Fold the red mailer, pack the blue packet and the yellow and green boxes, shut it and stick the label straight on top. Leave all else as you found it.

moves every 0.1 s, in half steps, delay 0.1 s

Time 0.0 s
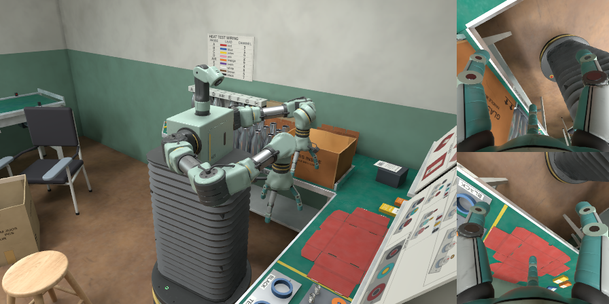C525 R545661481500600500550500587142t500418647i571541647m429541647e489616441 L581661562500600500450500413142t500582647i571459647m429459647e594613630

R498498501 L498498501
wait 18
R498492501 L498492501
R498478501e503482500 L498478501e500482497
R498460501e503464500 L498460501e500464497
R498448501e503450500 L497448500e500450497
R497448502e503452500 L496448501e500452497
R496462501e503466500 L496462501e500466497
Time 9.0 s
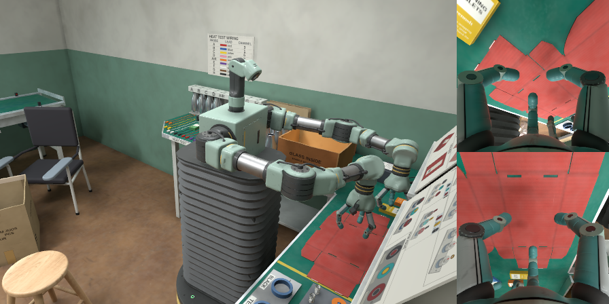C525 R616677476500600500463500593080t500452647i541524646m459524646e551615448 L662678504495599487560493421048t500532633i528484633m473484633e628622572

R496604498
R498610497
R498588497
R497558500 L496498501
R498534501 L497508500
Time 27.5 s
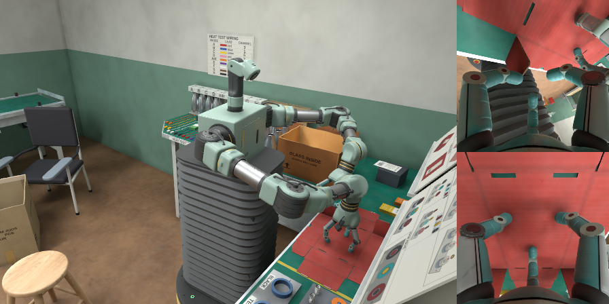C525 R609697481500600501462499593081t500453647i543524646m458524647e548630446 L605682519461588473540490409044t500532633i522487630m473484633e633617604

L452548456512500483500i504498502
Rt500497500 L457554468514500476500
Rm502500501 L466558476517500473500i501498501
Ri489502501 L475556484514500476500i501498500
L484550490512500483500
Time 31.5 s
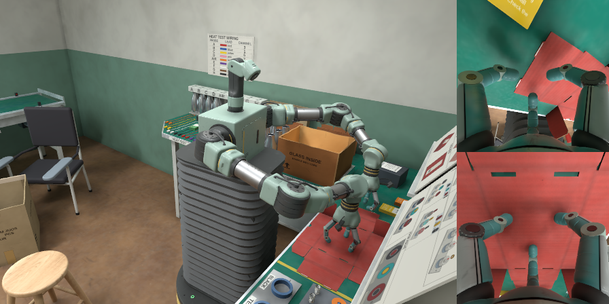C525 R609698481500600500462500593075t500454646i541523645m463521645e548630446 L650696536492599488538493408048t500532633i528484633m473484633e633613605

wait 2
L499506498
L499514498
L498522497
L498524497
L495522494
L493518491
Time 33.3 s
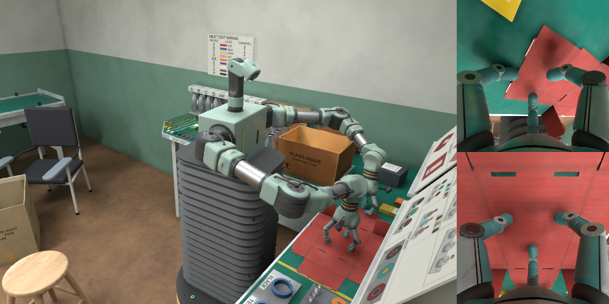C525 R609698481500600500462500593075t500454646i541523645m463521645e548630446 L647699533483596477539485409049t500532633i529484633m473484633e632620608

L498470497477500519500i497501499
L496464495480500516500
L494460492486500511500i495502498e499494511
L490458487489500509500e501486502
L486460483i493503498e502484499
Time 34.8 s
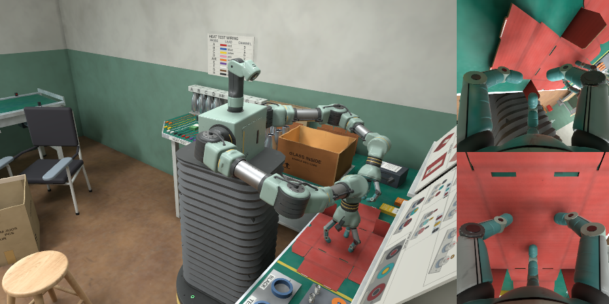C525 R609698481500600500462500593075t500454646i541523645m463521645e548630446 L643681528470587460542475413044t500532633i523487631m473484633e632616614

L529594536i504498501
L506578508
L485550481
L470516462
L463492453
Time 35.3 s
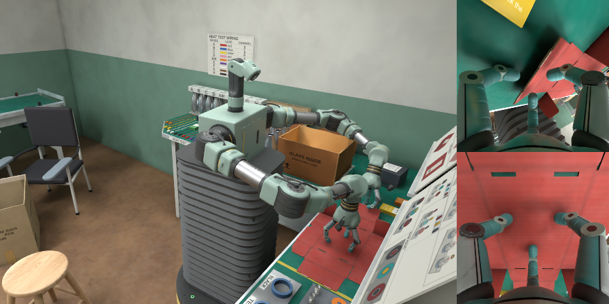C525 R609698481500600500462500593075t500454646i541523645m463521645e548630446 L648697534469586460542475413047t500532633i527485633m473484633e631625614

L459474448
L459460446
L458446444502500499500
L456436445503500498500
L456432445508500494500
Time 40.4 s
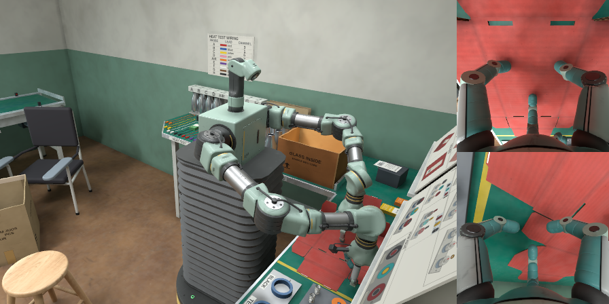C525 R607695437509599511561486578048t500468633i528516633m472516633e532633434 L618697492500600499599500486079t500548647i542476645m460476646e622613558

Li499500502m498499501
hold
hold
hold
Lm497500501
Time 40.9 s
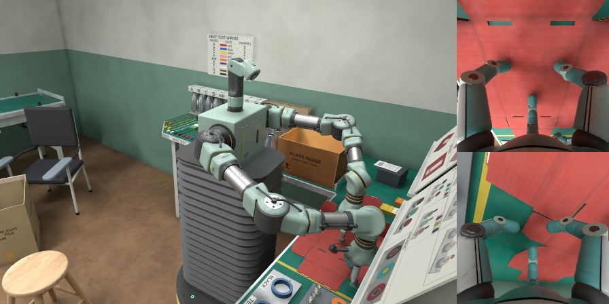C525 R607696437509599511561486578048t500468633i528516633m472516633e532633434 L618697492500600500599500486079t500548646i542476646m460476646e622613558

Lm497500502
R504498502 Li498500502
Li498500503
R504498502 Lm496500502
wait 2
R501506502
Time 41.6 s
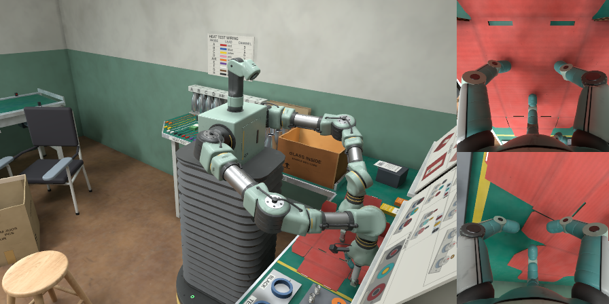C525 R608696437509599511561486578048t500468633i528516633m472516633e533633434 L618697492499600500599501486079t500548647i542476646m459476646e621613557

R501514502 Lm495499502
R501522502 Lt500501500
R502524503
R504522505
R506520508 Lm494499502
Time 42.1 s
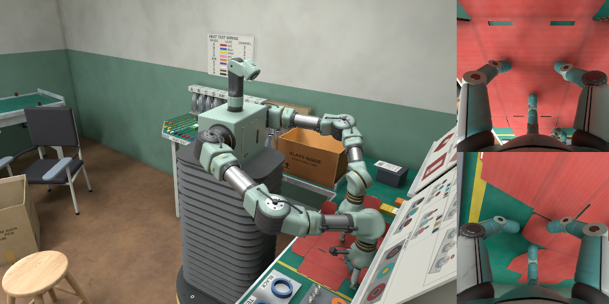C525 R608699437509599511560486578048t500468633i528516633m472516633e533635435 L618697492499600500599501486079t500548646i542476647m459476646e621613557

R509512511
R511506514
R512502516 Lt500501501
R512500516502500499500
R509498511508500488500t500499501 Lm493498502
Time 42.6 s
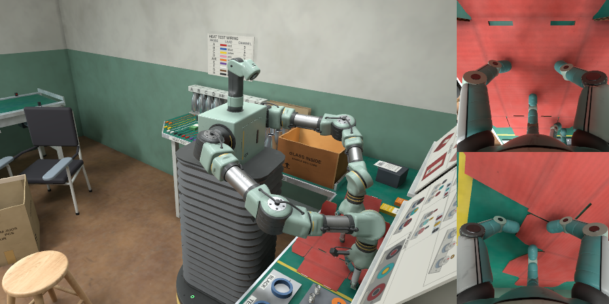C525 R610701440509599511561486578048t500468632i528516633m472516633e535636437 L618697492499600500599501486079t500548647i542476647m459477647e622613558

R503494507515500478500 Lm493498501
R500490503521500468500t500501500
R498486501520500464500t500502500 L498532504
R498484501516502462500t500503500 Li498499501m492498501
R500478503511502463500
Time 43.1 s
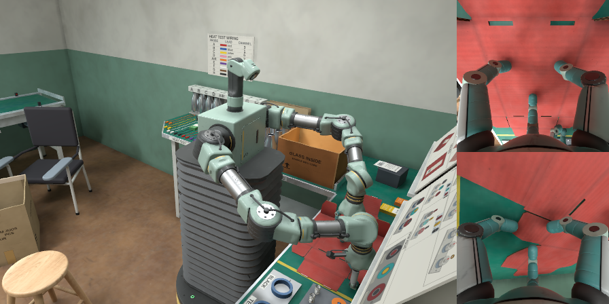C525 R610699440524595520557470576050t500465633i528516633m472516633e528640433 L618697492499600500599501486079t500548647i542476647m459477647e621613557

R502472506507502467500t500504499
R505464509504502473500t500505498 Lt500500499m492497501
R507460512502502480500t500506498
R511458517502500486500t500507498 Lm491497502
R516458520503500490500t500507498 Li498499502m491497501
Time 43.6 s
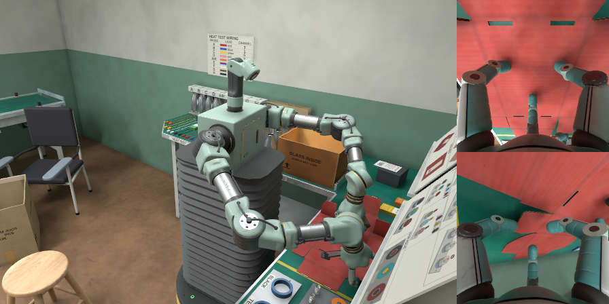C525 R611693441542588522552457574050t500465634i528516633m472516633e517644429 L618697492499600500599501486079t500548646i542476646m459476646e622613558

R520460525
R526462533 Lt500500501
R530464540t500505502
R535470547 Li498498502m490497502
R540476553t500500504
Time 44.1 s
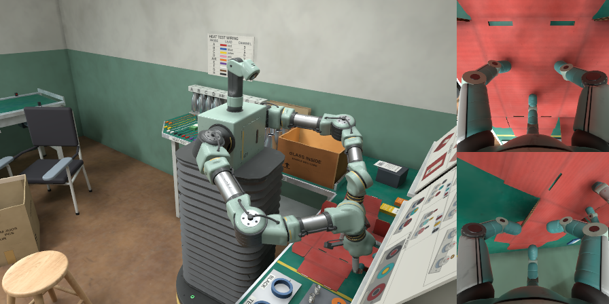C525 R614685445545587522551455574045t500473631i528516633m472516633e518642429 L618697492499600500599501486079t500548647i542476646m459476646e621613557

R543486558500500503500 Lm490497502
R547496562498500504500t500496503
R549510561498500507500t500495503
R552524558496500508500t500494503
R551538551493500513500t500494502 Lt500501500i499499502
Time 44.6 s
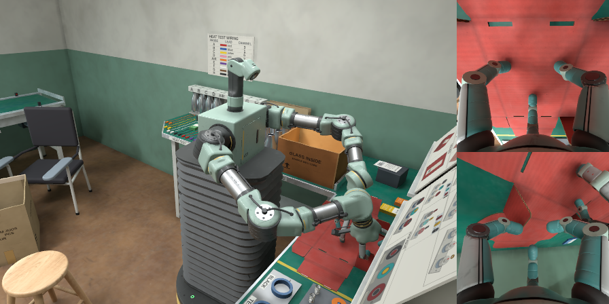C525 R623683456542588522551457574046t500472633i528516633m472516633e528640433 L618697492499600500599501486079t500548647i541475646m459476646e621613558

R549546545491500517500t500496501 Lm489497501
R543552535487500526500t500497500
R536556525486500527500
R527556517487500526500 Li499500502
R519550511489500519500
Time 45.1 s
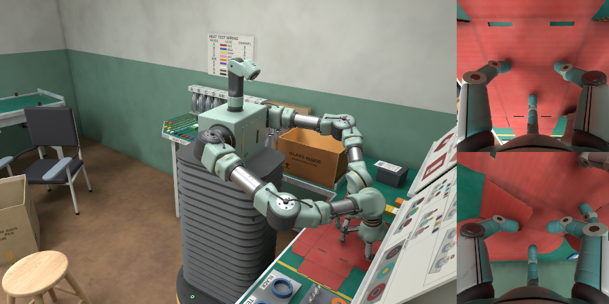C525 R631693463529594516557470577049t500467634i528516633m472516633e543639444 L618697492499600500599501486079t500548647i541475646m459476646e621613557

R509536505
hold
Rt500500501
hold
hold
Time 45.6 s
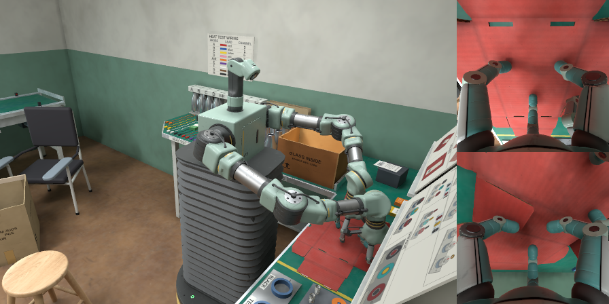C525 R632697464523597511558477578048t500468632i528516633m472516633e549638450 L618697492499600500599501486079t500548647i541476647m459476646e621613557

Rt500500502 Li500499502
R500500503
R494462502497500490500t500500502 Lm489496502
R481422502495502481500t500500502
R454400493495502481500t500501501
R421406484t500501500 Lt500502500m488496501
R392434476501500502500t500500499 Li501500502
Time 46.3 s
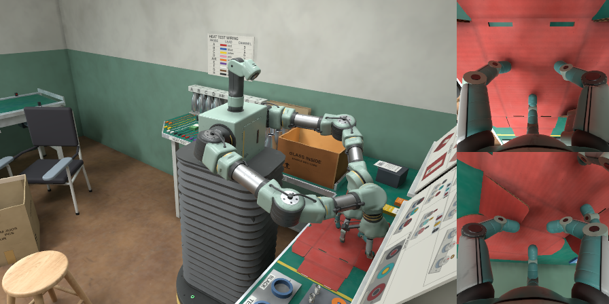C525 R630689464530595509557475578048t500468634i528516633m472516633e544636444 L618697492499600500599501486079t500548647i541475647m459476647e622613558

R375458475503500510500
R364482483504498515500t500499499 Lt500501501
R359500497504498517500
R359520513502498519500
R362530523502498519500 Li502500501
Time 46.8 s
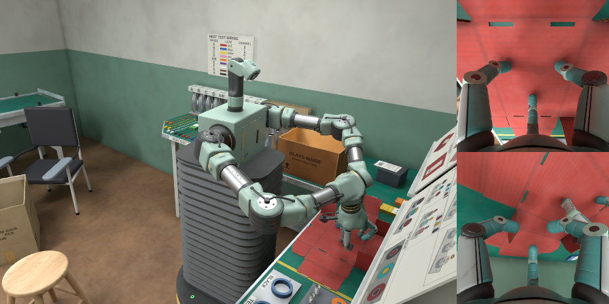C525 R604680461525596510558477578048t500468633i528516633m472516633e523632428 L618697492499600500599501487080t500548647i541476647m459476647e622613558

R364538532502498519500
R364542535502498519500
R368544536502500519500
R375546533502500519500
R406554526501500514500 Lt500500499
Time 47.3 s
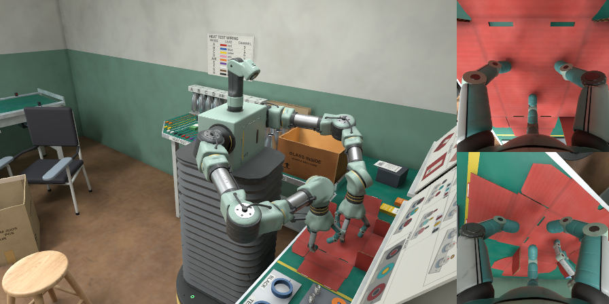C525 R579687466515598510560483578048t500468633i528516633m472516633e511635424 L618697492499600500599500487080t500548647i541476646m459476647e622613558

R440562517
R470558511
R489544506 Li502500502
R499530506 Lm487496501
R506522508 Lt500500501
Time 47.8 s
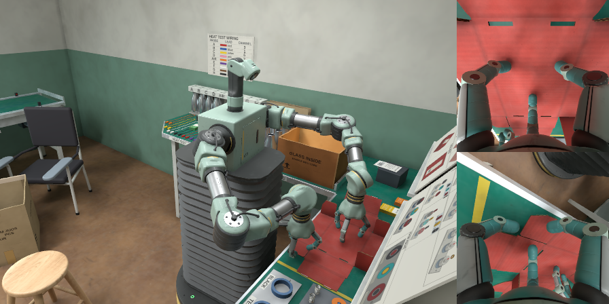C525 R566699469509599511561486578048t500468633i528516633m472516633e503641424 L618697492499600500599501487080t500549646i542476646m459476647e622613558

R510514513
R514506514 Lm487496500
R512502516
R512500516503500500500 Lt500499500
R509498511513500494500
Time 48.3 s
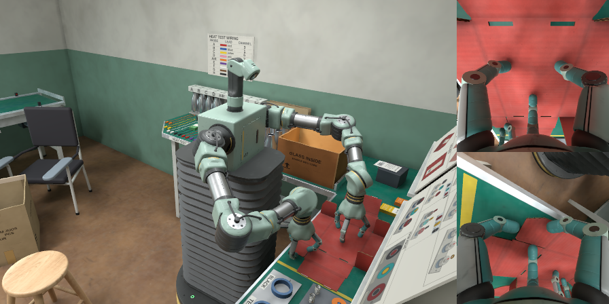C525 R568701471509599511561486578048t500468633i528516633m472516633e506642425 L618697492499600500599501487081t500548647i542476646m457476646e622613557

R505494506525498490500 Lm490497501
R501488502534498485500t500501500 Li502500502m491497501
R499486498537498486500
R502482499537498488500t500503500 Lm492497501
R502478499537498491500 Lm492498502
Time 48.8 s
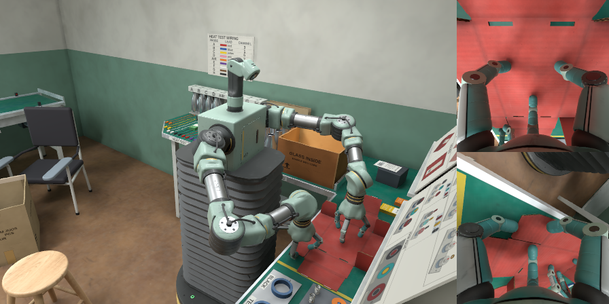C525 R569699472514596525559472576050t500466633i528516633m472516633e499645424 L618697492499600500599501487082t500548646i542476646m456475646e621613557

R504470502532498495500 Lm493498502
R507464505527498496500t500505499
R507460509519498498500 Lm493498502
R511458514514498499500t500506499 Lt500499501m493498502
R515458519t500507498 Lm494498502
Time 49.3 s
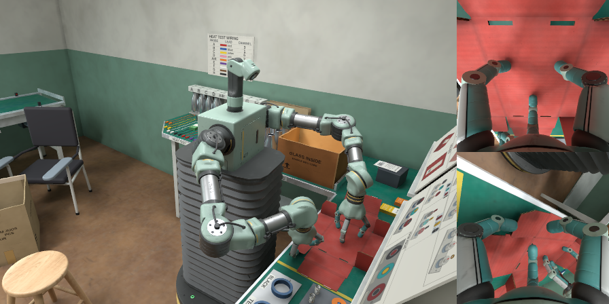C525 R569694472517588544557455569050t500465634i528516633m472516633e493646424 L618697492499600500599501487082t500548646i542476646m457475647e622613558

R518460526
R523462533t500507499
R528464539
R536468545 Lm495499501
R540474550t500501503 Li500499502
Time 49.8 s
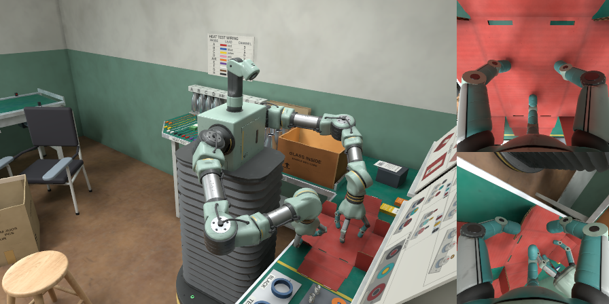C525 R572685477517587547557453567045t500472631i528516633m472516633e500643424 L618697492499600499599501487081t500548647i542476647m457475647e622613558

R545484556500500500500t500498504 Lt500500499
R547494559496500501500t500496504
R548508564494500502500t500495503 Lm496499501
R544522565491500505500t500494503
R538534564487500506500t500495502 Lm497499501
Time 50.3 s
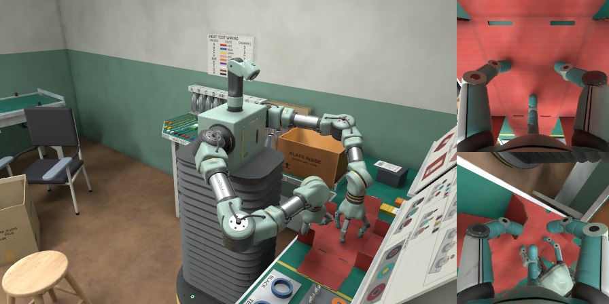C525 R581683488516588545557455568046t500471634i528516633m472516633e514645428 L618697492499600500599501486081t500548646i542476647m457475647e622613558

R532544559481500508500
R523552551473500508500t500497501 Li500499502
R515556542471500508500t500498500 Lt500500501m498499501
R509556531473500508500
R503550523479500506500
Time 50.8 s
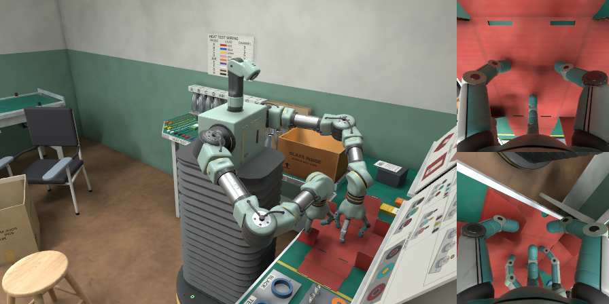C525 R586691497511594533559467574049t500467635i528516633m472516633e525646434 L618697492499600500599501486081t500548646i542476647m457475647e621613557

R482528522493500503500 Li499499502m499500501
R459502525504502499500
R439486523512500496500t500500501
R433480510513500494500e442510472 Lm500500501
R439482482e433498464
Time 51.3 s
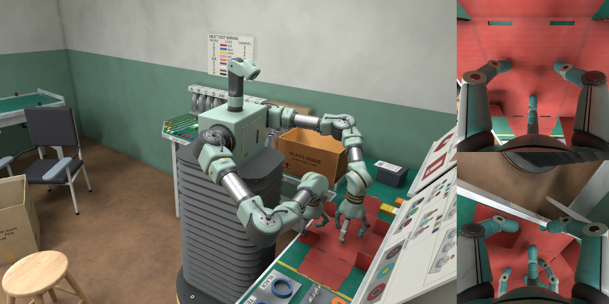C525 R581696502510595528560472575049t500467634i528516633m472516633e527648436 L618697492499600500599501486081t500548647i542476647m457475647e621613557

R449486459506500498500t500501499e432486462
R474480454t500501498e451480470 Lm501501501
R496470463
R516456472500500497500
R527450476498502494500 Lm502501501
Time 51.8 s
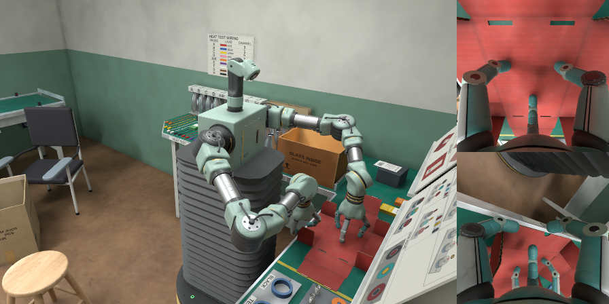C525 R573692496512594532559467574048t500468633i528516633m472516633e516646430 L618697492499600500599501487081t500548647i542476647m457475647e621613557

R536450474497502493500 Lt500501500i498499502
R543454471495502491500
R549460466494502492500 Li498499501m503501501
R556468461494500492500
R560480457494500492500
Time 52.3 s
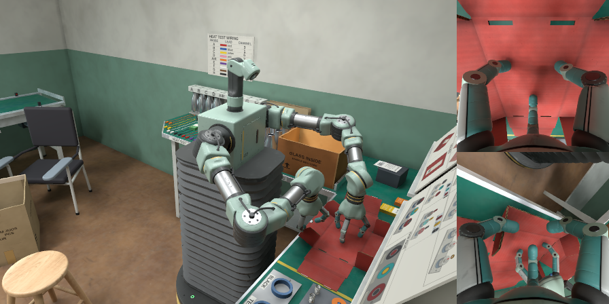C525 R580683491517594530559466574048t500468633i528516633m472516633e518639428 L618697492499600500599501487081t500548647i542476647m457476646e621613557

R562492456494500492500 Lm504501501
R562504456
R558512457t500499502 Li497498502
R551520462t500498502 Lm505501501
R543524468
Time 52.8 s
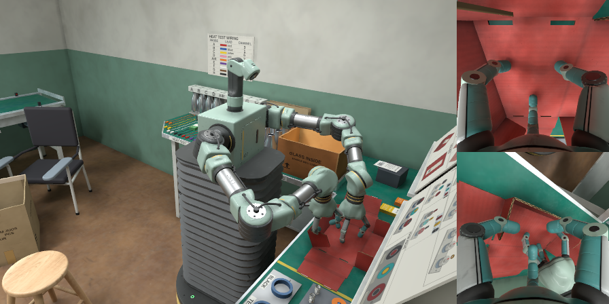C525 R590681483520594527558467574047t500469632i528516633m472516633e521637429 L618697492499600500599501487081t500548647i542476646m457476646e621613557

R529520479
Rt500497501
R506508498502500499500 Lm506502501
Li496498502
Rt500498501
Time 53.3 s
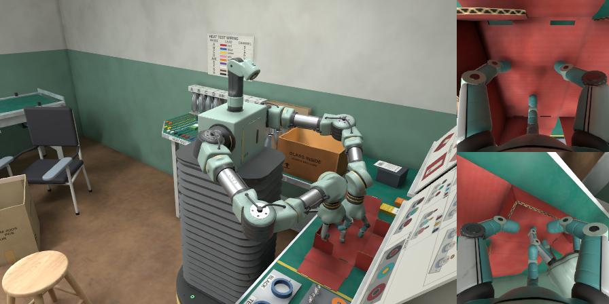C525 R596683479521594526558466575048t500468633i528516633m472516633e523637430 L618697492499600500599501487081t500548647i543476646m457475646e621613557

hold
R500500500 Lm507502501
R501468502t500498502
R498436494500500500500
R487436462495500504500 Li495498502
R470460421489500509500t500500501 Lm507503501
